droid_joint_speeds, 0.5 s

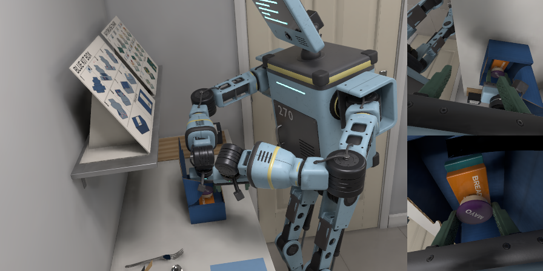R joints 90 7 -102 75 84 -97 0, 446 -73 935, -10 -36 -93, 94 -34 3, 57. L joints 87 43 -82 96 -66 78 -68, 425 127 1052, -25 -50 -83, 89 -45 0, 80. Torso joints 517. Base. Camera 881 1090 1759, -33 -84 -43, -91 41 -11

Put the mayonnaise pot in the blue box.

[-0.04, -0.01, -0.02, -0.04, -0.03, 0.03, -0.01, 0.37, 0.00, 0.00, 0.00, 0.00, 0.00, 0.00, 0.00, 0.27, 0.000, 0.000, 0.000, 0.000]
